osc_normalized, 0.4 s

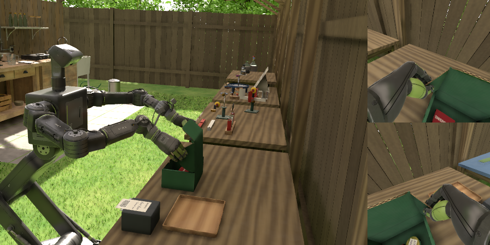R 665 -103 985, 49 52 -70, 75 -66 4, 0, tips 15 38 124, 21 53 126, 4 52 124, -12 52 121, -28 49 109. L 661 168 981, 49 -52 -69, -75 -66 -4, 0, tips 15 -40 124, 20 -54 126, 4 -53 124, -12 -51 121, -28 -50 110. Base. Camera 962 -1571 1514, -20 95 -25, 98 21 5

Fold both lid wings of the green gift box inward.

[-0.054, 0.173, -0.007, 0.024, -0.013, -0.381, 1.00, 0.000, 0.000, 0.000, 0.000, 0.000, 0.000, 0.000, 0.000, 0.000, 0.000, 0.000, 0.000, 0.000, 0.000, 0.000, -0.053, -0.178, -0.007, -0.010, -0.026, 0.377, 1.00, -0.004, 0.018, 0.007, 0.000, 0.000, 0.000, 0.000, 0.000, 0.000, 0.000, 0.000, 0.000, 0.000, 0.000, 0.000, 0.000, 0.000, 0.000]
